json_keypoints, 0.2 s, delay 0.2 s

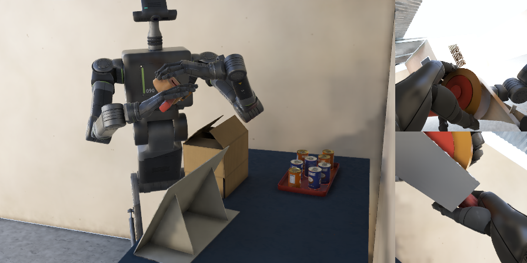R 595 18 1214, 22 86 -46, 0 47 88, 70, tips 79 49 106, 25 132 109, 4 137 115, -15 126 113, -32 110 99. L 463 -1 1276, -20 -72 -67, -9 69 -72, 96, tips 16 13 122, 22 -109 123, 5 -105 125, -11 -103 122, -28 -98 106. Base. Camera 1990 -203 1592, -94 18 -30, 19 98 -4
{"right": {"points": [569.0, -84.9, 1269.3, 595.3, -2.8, 1174.4, 595.7, 39.6, 1254.0], "thumb": [78.5, 49.1, 106.4], "index": [25.1, 131.6, 109.4], "middle": [4.3, 137.0, 115.4], "ring": [-14.7, 126.0, 113.1], "little": [-31.8, 109.9, 98.7]}, "left": {"points": [487.1, 84.5, 1356.3, 457.6, 38.7, 1234.6, 468.1, -41.6, 1317.6], "thumb": [16.5, 13.0, 122.4], "index": [22.5, -109.3, 122.7], "middle": [4.8, -104.6, 125.1], "ring": [-11.4, -102.5, 121.6], "little": [-28.0, -97.7, 105.8]}, "base": [0.0, 0.0, 0.000]}

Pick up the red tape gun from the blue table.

{"right": {"points": [568.3, -84.9, 1272.1, 594.2, 8.9, 1198.8, 594.5, 28.5, 1236.0], "thumb": [64.3, 96.8, 78.6], "index": [24.9, 117.7, 112.6], "middle": [4.3, 138.6, 113.1], "ring": [-17.5, 139.9, 102.6], "little": [-38.8, 120.8, 88.1]}, "left": {"points": [487.7, 84.1, 1354.7, 458.5, 36.6, 1235.1, 468.5, -39.7, 1313.1], "thumb": [10.7, -10.9, 124.4], "index": [19.8, -80.0, 128.4], "middle": [4.6, -84.0, 125.2], "ring": [-10.0, -94.9, 122.9], "little": [-28.0, -97.9, 106.2]}, "base": [0.2, 0.0, 0.000]}
